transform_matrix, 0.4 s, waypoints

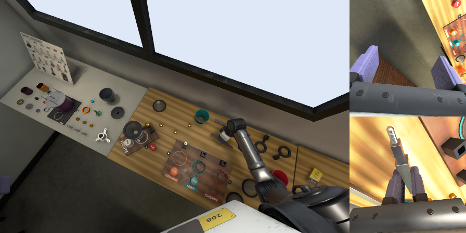R 272 -361 110, -19 22 -96, -27 93 27, 15. L 313 410 622, 0 0 -100, 0 -100 0, 94. Base. Head -20 69. Camera 213 -19 962, 34 -12 -93, -34 -94 0
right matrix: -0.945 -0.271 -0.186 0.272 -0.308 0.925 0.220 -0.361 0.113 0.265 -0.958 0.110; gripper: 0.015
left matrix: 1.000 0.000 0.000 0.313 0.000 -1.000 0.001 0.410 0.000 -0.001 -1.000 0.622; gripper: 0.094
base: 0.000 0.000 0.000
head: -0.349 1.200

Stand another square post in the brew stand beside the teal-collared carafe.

right matrix: -0.889 0.072 -0.452 0.260 -0.081 0.947 0.311 -0.316 0.450 0.313 -0.836 0.145; gripper: 0.000
left matrix: 1.000 0.000 0.000 0.313 0.000 -1.000 0.000 0.410 0.000 0.000 -1.000 0.622
head: -0.348 1.200
